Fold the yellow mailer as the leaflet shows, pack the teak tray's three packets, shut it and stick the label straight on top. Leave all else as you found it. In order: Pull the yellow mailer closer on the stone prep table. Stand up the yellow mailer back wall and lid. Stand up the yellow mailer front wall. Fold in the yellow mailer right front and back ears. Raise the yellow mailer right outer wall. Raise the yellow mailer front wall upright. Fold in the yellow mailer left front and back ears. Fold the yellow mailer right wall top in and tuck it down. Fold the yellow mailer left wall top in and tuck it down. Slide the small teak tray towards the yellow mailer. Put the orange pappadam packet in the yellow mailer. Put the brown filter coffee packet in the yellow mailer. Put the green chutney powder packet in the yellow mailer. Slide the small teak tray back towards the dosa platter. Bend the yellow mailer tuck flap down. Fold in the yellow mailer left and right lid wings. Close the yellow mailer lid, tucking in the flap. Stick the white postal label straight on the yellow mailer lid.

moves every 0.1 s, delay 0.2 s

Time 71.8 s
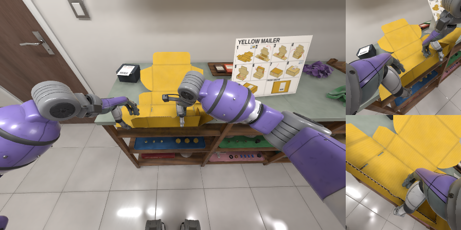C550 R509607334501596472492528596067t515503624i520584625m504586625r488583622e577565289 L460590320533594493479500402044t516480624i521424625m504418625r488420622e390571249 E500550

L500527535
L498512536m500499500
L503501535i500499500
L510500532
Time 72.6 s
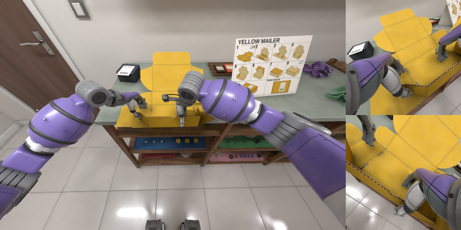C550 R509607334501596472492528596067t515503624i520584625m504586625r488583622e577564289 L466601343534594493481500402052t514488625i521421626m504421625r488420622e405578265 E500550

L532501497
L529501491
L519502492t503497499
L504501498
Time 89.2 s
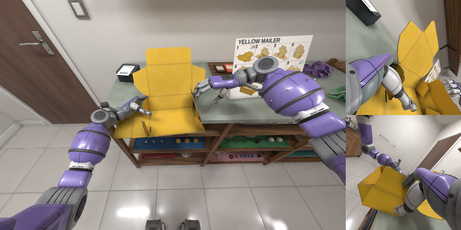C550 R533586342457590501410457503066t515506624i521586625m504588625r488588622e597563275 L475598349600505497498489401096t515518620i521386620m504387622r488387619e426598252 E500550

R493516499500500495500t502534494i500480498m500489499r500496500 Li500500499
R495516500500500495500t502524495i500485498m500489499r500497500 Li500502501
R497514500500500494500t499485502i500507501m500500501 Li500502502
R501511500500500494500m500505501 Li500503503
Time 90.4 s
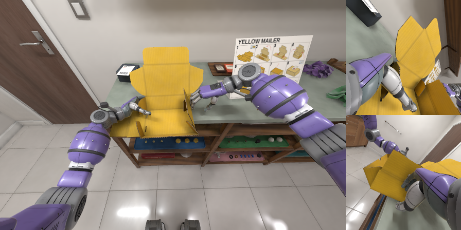C550 R530598342476597501403476503045t515516624i521578625m504575625r488579622e594563278 L474598349600505498498489401096t515519619i521386621m504387622r488387619e426598252 E500550

R495510499499500493500t503536488i499479495m500492497r500495500 Lt500499500i501503501
R495509500500499492500t503529490i499482496m500494499r500496500
R496508502501499492500t502521491i500485496m500494500r500496500
R497507505503499491500t497476509i501509504m500506504
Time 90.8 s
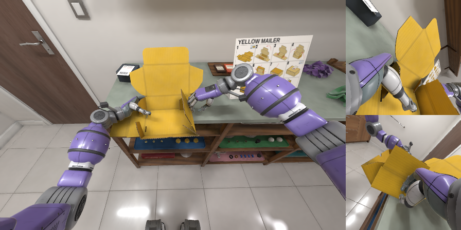C550 R528601342485599501401485503000t518549615i520559621m504563621r488571622e593563279 L474598349600505497498488401096t515518619i521389621m504387622r488387619e426598252 E500550

R499507508506498490500t497475509i501508503m500508504r500498500e495492508
R499506510510498490500i500508503m500511505r500499500e499493505
R499506511515498491500t500491502m499510503 Lt499500500i502503501
R498506509518499493500m499509502
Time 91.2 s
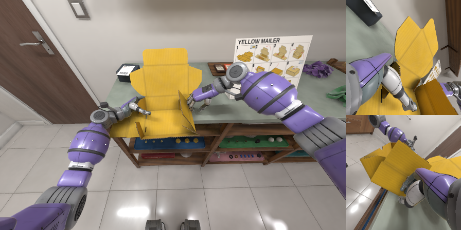C550 R529602345495599510400495501022t515528624i521567625m505565625r488568622e592561281 L474598350600505498498488401096t516518619i520388620m504387622r488387619e426598252 E500550

R497505507520499495500t500501500i500498500m499506501r500498500 L505498499t498500500i503503501
R497505506520500496500t500500501i500500499m499507500r499500500
R497505506521500496500t499500500r500501500 Lt498500500
R497505507521500496500t500499500i500501500m499507500r500501500 Lt498500500i503504502
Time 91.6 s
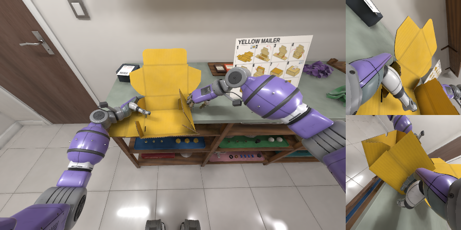C550 R529603349500593536400500499025t515527624i521567625m504567626r488567622e597562276 L473598350600505498499487401096t516518619i520387620m504387622r488387619e425598252 E500550

R496505507520499497500t500500499m499506500
R496505507520499497500m499506500 Li503505503
R496505507521500496500t500501500m500504500 Li503505503
R496505505516500496500t500504500i500495500m501496500r500495500 Lt498499500i503506503
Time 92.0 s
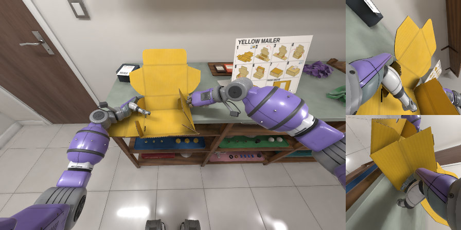C550 R530603353501579561400502499026t515526624i521568625m503567625r488568622e600565270 L473598350600505498499487401096t516519619i520386619m504387622r488387619e425598252 E500550

Rm501496500 Li504508503
Rt500504500i500495500m501496500r500495500 Li503508504
Rt500503500i500495500m500496501r500495500 Lt498500500i503507503
R499504500500501498500t500503500i500495500m500497501r500495500 Li502507503
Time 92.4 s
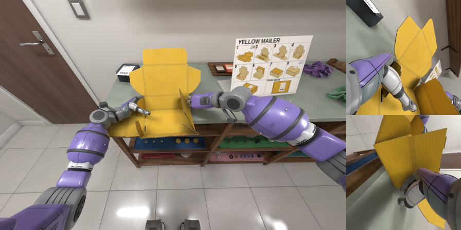C550 R529603355501569572400503499016t515530624i521563625m504559624r488563622e601567267 L473598350600505498499487401096t515518619i522387620m504387622r488387619e425598252 E500550

Rt500504500i500494500m500497501r500495500
Rt500504500i500494500m500496501r500495500 Li500506503
Rt500504500i500494500r500495500
Rt500504500i500494499r500495500
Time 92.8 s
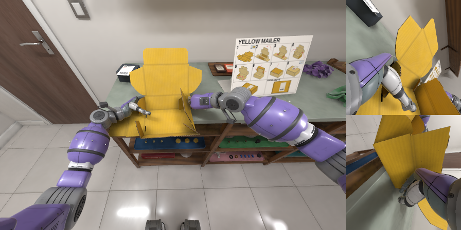C550 R529604354502569572400504499005t515534624i521556626m504551625r488557622e601567267 L474598349600505498498488401096t514519619i523389621m504387622r488387619e426598252 E500550

Rt500504500r500495500 Li499506502
Rt500504500i500498500 L503499499500501500500t500499501i499506502
Rt500504500 L503498498498502500500
Rt500505500i500499500 L503497497496502500500i500504502
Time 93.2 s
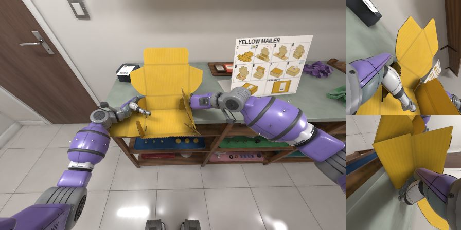C550 R529604354503569572400504499000t515538624i521551625m504549625r488551622e601567267 L474598349600505498498488401096t514519619i522390621m504387622r488387619e426598252 E500550

Rt500506498i500495498m500500499 L502497497495503500500i500503502
Rt502519492i499488495m501497498 L502498498496502501500t501497501
Rt501510496i499494497m500500499 Li500504501
Rt500503499i499497499m500502501
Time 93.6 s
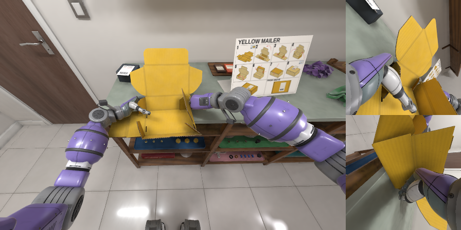C550 R529604354503569572400505499000t515542624i521550625m504547624r488551622e601567267 L474597348600505495496482402096t514520619i521389622m504387622r488387619e423597252 E500550

hold
Ri500497499 Li500501500
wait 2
R499503501t500503499 Lt501499500i500500501
R499506501501500499500
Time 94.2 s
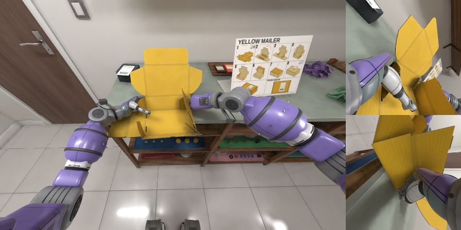C550 R529604354503569572400505499000t515541624i521551625m504548624r488551622e601567267 L474597348600505495496481402096t515518620i521390621m504387622r488387619e423597252 E500550

R499509501502500499500 Li500500501
R499510500
R499510500501500499500 Lt500501500i500503501
R498510500501500499500 Lt499501499
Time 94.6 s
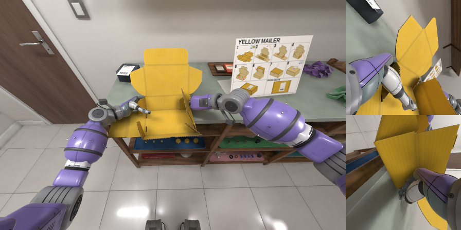C550 R529606355503568574400504500000t515541624i521551625m504547624r488551622e601568267 L474597348600505496497481402096t516517620i521386620m504387622r488387619e423597252 E500550

Rt500500499i500502500m500506501r500504500 Lt499501499i500504501
Rt500493500i500509501m500510501r500509500 Li501503501
Rt500489500i500515501m499515502r500510500 Li501503501
Ri500511500m500515502r500509500
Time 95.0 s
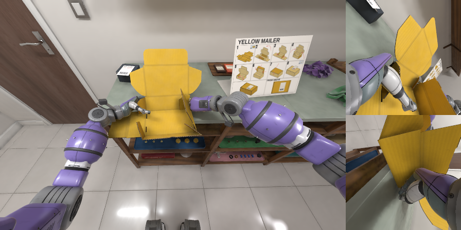C550 R529607355502567574400504500000t515539624i521553625m504547623r488554622e600569266 L474597349600505496497481402096t516518619i520388621m504387622r488387619e423597252 E500550

Rm500515501r500507500 Li502503501
Rt500497500i500504499m500518501
Ri500504500m501519502 Lt499500501
Rm501519503 Li502504502
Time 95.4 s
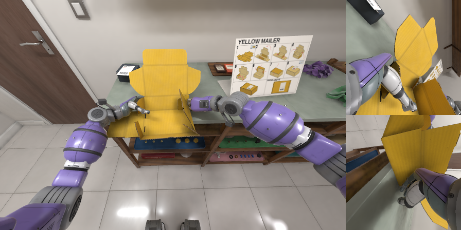C550 R530607355502567574400504500015t515530624i521564625m504556622r488565622e601569266 L473597349600505497498481402096t516518619i520387620m504387622r488387619e423597252 E500550

Ri500500501m501517503 Lt498500501
Ri500499500m501516503
R494506498m501515503 Lt498498501i502506503
R494508498m501514502 Lt498497501
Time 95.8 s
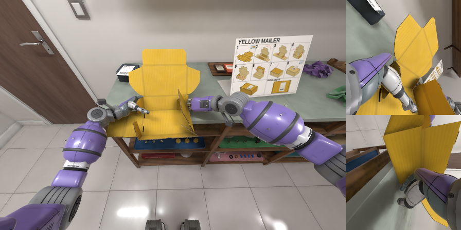C550 R530607356502567574400504500021t515529624i521565626m504564624r488565622e601569266 L473597349600505497498481402096t515521619i520386619m504387622r488387619e423597252 E500550

R494510498 Lt498496501i503507504
R494511498
R494511498 Lt499496501i503508504
Li503510504
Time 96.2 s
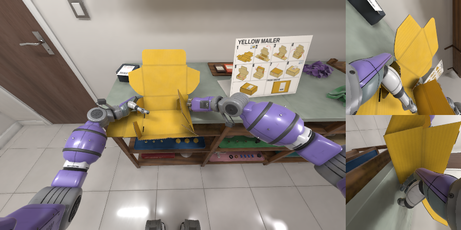C550 R530608356501567575400502500022t515528624i521565625m503566625r488565622e601569266 L472597349600505497499480402096t515520619i521384619m504387622r488387619e423597252 E500550

Rm503511501 Lt498496501i503511505
Lt498496501
Rm503510501 Li502510504
hold
R495509499m504509501 L509499498501504500500i502511504
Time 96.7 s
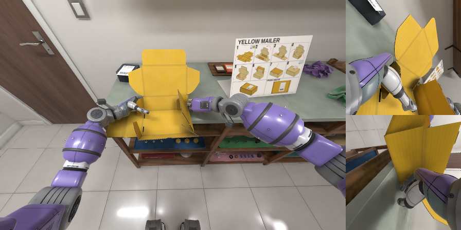C550 R530608356500567575400501500022t515528624i521565625m503567625r488565622e601569266 L472597349600505498499480402096t516518620i521387620m504387622r488387619e423597252 E500550

R504505499 L505497498496503500500i502510504
R515499499m503507501 L501496499490502500500
R526492497498501496500 L498495500486500500500t498499500i501508503
R533485495496502498500t500499500i500502500m502502500r500502500 L493494501485499500500i500504501
R536482488490505501500m500499500 L490495501484498500500t499501500i499500500
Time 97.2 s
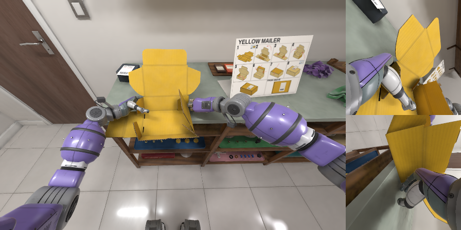C550 R534608355501568574400503499025t515528624i521565625m506573626r488565622e604566264 L472596348600505496498470405096t514516620i523394623m504387622r488387619e419595252 E500550

R537481483485507503500t500497500i500503500m498497499r500503500 L490495502484498500500t501502500i499495499
R539481480483508504500m497495499 L490496503484498500500t502502500i499493498
R538482480482507505500t500497500i500502500m498497499r500502500 L491496503485498501500i499493497
R535480480482508505500 L494498502490499501500
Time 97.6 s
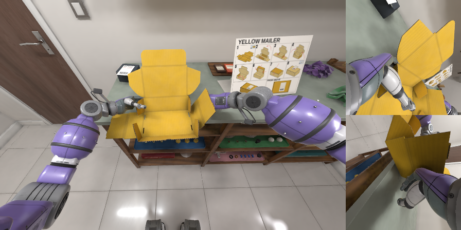C550 R549601349505578562400501506028t515527624i521567625m505572626r488568622e613557258 L469594349600504498500449414096t514517620i522393623m504387622r488387619e414591255 E500550

R531478481483509505500t500498500i500502500m500501500r500502500
R519475483484512504500m500501500
R508471485485514504500t500498500i500502500m500501500r500502500e506481498
R499469487486514503500m500501500
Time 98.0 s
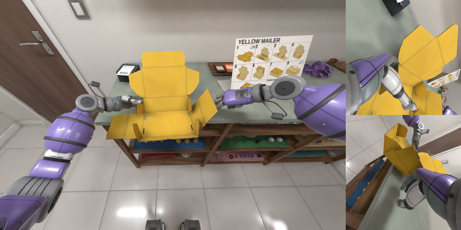C550 R562593340505591541402497518030t515524624i521569625m504570625r488570622e618549253 L467593350600504499502440420096t515518620i521388621m504387622r488387619e412589256 E500550

R496468487487515503500i500502500m500501500r500502500
R494469487487515502500m500501500r500501500
R493470488487516502500t500499500m500501500r500501500 L500500500
R486473488488516503500m500501500
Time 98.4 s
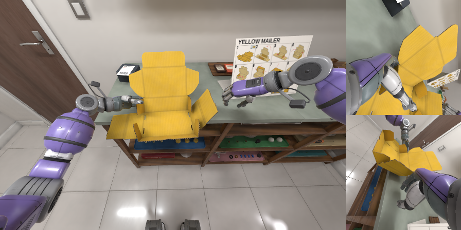C550 R562581334507597522408498539034t515523624i521571625m504571625r487572622e619543254 L467593350600504499502440420096t515518620i521388620m504387622r488387619e412589256 E500550

R480478488490517503500
R470488489494518503500
R461495489496519503500
R454500489498520503500
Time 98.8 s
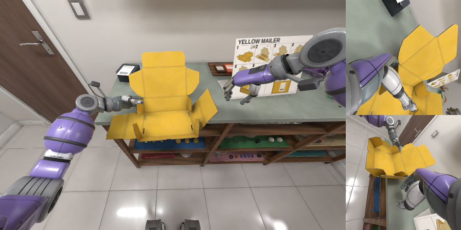C550 R556571328507600505419502559035t514522624i521572625m504572625r487573622e617542258 L467593350600504499502440420096t515518620i521388620m504387622r488387619e412589256 E500550

R451502490499520503500
R449504490500520503500
R450505490500520503500e470510536
R451505489500520503500
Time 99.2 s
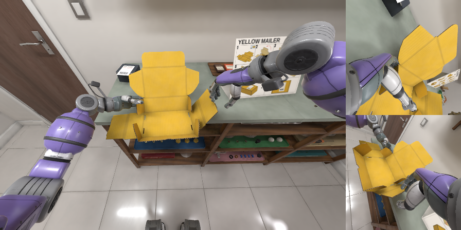C550 R537571324504600502438501579035t514522624i521572625m504572625r487573622e610546269 L467593350600504499502440420096t515518620i521388620m504387622r488387619e412589256 E500550

R450506487500520503500
R451512484502519503500
R452519480505517502500
R455526474508515502500
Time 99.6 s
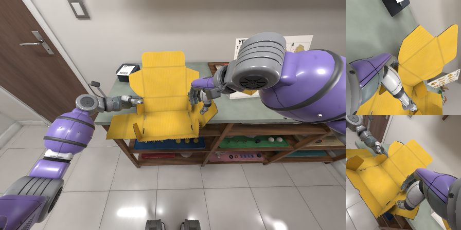C550 R517573319501600501463499593035t514522624i521572625m504572625r487573622e594551284 L467593350600504499502440420096t515518620i521388620m504387622r488387619e412589256 E500550

R459529472510514503500
R464529473510512503500e451527509
R467525476509510502500e454514509
R474520481507508501500e462493514
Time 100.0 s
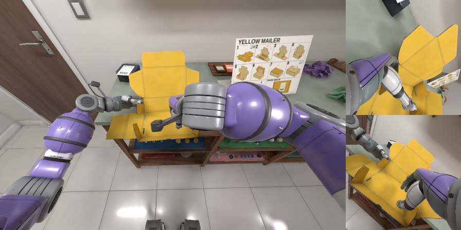C550 R499584309498599513483487598035t514522624i521572625m504572625r487573622e573562291 L467593350600504499502440420096t515518620i521388620m504387622r488387619e412589256 E500550

R487511490e479487511
Re495492506
hold
hold
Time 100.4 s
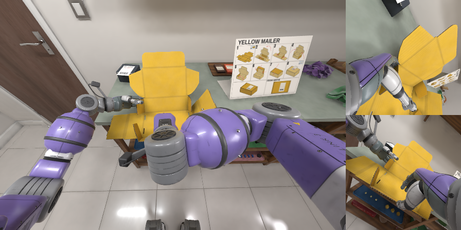C550 R491591304499598521493479597035t514522624i521572625m504572625r487573622e563561295 L467593350600504499502440420096t515518620i521388620m504387622r488387619e412589256 E500550

R499500500500500500500
hold
R500500500 L500499499
L500499498
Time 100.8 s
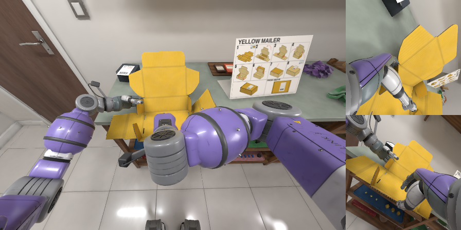C550 R490590303499598521493479598035t514522624i521572625m504572625r487573622e563560295 L467593350600504499502440420096t515518620i521388620m504387622r488387619e412589256 E500550

hold
hold
hold
R500510501503500500500t501501500r500498500
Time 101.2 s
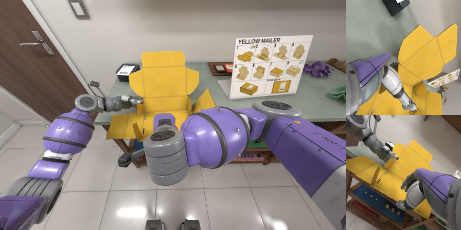C550 R490590303499598521493479598035t514522624i521572625m504572625r487573622e563560295 L467593349600504499502440420096t515518620i521388620m504387622r488387619e412589256 E500550

R500520502505499501500t501506499i500497499m500498499r500496500
R500523503506499501500t500502500i500498500m500498500r500497500
R500518503505500501500t500501500i500499500m500499500r500496500
R500516504504500500500t501508499i499496500m500498500e502503497
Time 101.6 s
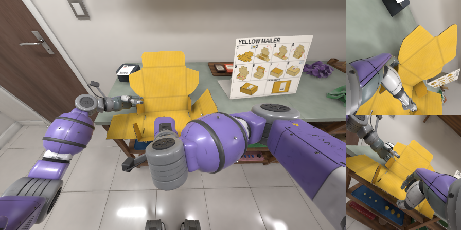C550 R490596304498597526492474596030t515525624i521570625m504571625r487569622e564563294 L467593349600504499502440420096t515518620i521388620m504387622r488387619e412589256 E500550

R500514504503500500500t500503500i500497500m500496500e502501498
R500509503t500500501i500500501m500499500
Rt500508498i500495499m500496499
Rt500499500i500499500m500498500
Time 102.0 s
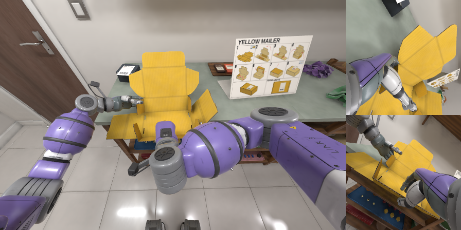C550 R490602306498595530492470595025t515528624i521568625m504568625r488567622e565564293 L467593350600504499502440420096t515518620i521388620m504387622r488387619e412589256 E500550

Rt500504499i500496499m500498500r500496500
Rt499497502i500500501r500497500
Rt500501501i500497500m500496500r500494500
Rt500501501i500497501r500494500
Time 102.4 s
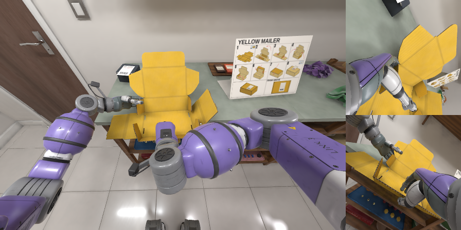C550 R490602306498595530492470595019t515531623i521565625m504566625r488564622e565564293 L467593350600504499502440420096t515518620i521388620m504387622r488387619e412589256 E500550

Rt500504500i500495500m500496500r500494500
Rt500504500i500495500m500496500r500494500
Rt500504500i500494500m500496500r500494500
Rt500504500i500495500m500496500r500494500
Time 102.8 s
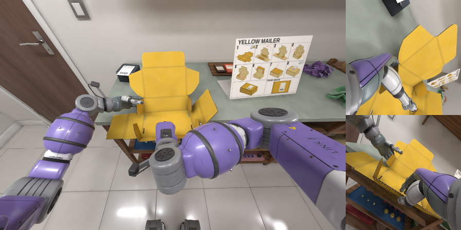C550 R490602306498595530492470595012t515534624i521560625m504561625r487557622e565564293 L467593350600504499502440420096t515518620i521388620m504387622r488387619e412589256 E500550

Rt500504500i500494500m500496500
Rt500505500i500494500m500496500
Rt499500500m500496501
Ri500499499m500495500
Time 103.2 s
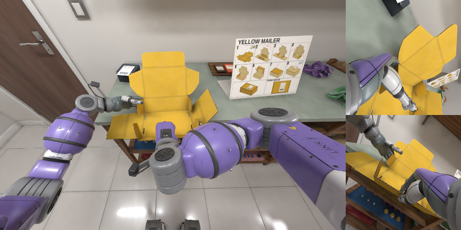C550 R490602306498595530492470595003t515537625i521554626m504556625r487553622e565564293 L467593350600504499502440420096t515518620i521388620m504387622r488387619e412589256 E500550

Rt500505498i500495498m500500499r500498499
Rt502517495i499491497m500499498r500497499
Rt503525491i499486495m500497498r501497498
Rt503527488i498483493m500494497r501495498
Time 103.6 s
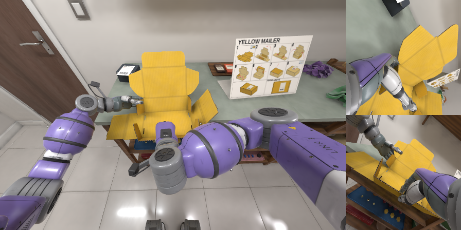C550 R490602306498595530492469595001t515537624i521553626m504554625r487552622e565564293 L467593350600504499502440420096t515518620i521388620m504387622r488387619e412589256 E500550

Rt503525489i498482492
R500501500500500500500
hold
Rt504525489
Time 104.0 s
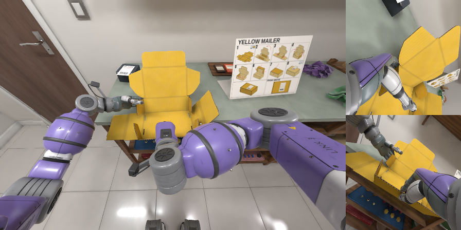C550 R490602306497595531492469595000t514539624i518552626m504553624r487552622e565564293 L467593350600504499502440420096t515518620i521388620m504387622r488387619e412589256 E500550

R501500500
hold
hold
R500500500
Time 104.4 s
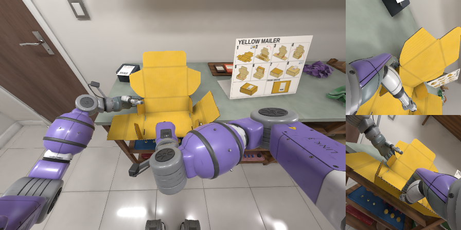C550 R490602306497595531492469595000t514539624i517552626m504553624r487551622e565564293 L467593350600504499502440420096t515518620i521388620m504387622r488387619e412589256 E500550

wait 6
R501500503 L503501500499500500500
R501500507500501500500 L505502502499501500500
R501500512500502500500 L505502507499502500500
R500500514t503525489i502482492 L504501512500502500500
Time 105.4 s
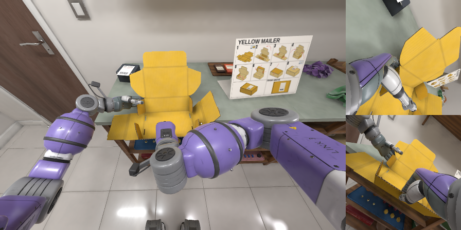C550 R491602307498595531492469595000t514539624i517552626m504552624r487551622e566564293 L468593350600504498501439421096t515518620i521388620m504387622r488387619e412589256 E500550

R500499517497502500500 L503500513501502500500
R501499518494502500500 L503499512504501500500
R501498519491502500500i498485494m501497499r500497499e505491504 L503499509505501500500
R500498519489501500500e504489504 L503500507506501500500
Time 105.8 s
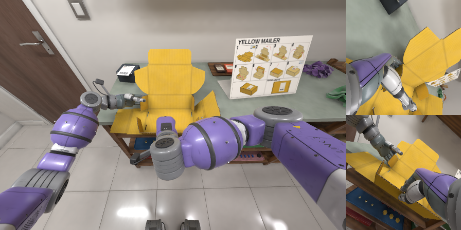C550 R491602314499596527495473596000t516539624i523552626m504552623r487550622e567563293 L469593354600504496499441419096t515518620i521388620m504387622r488387619e415588262 E500550

R500498519488501500500 L503501504507501500500
R500499517487501500500 L502500501507501500500
R501499513487501499500 L501501495507501500500i500501500
R500499509487500500500 L500501492508500499500
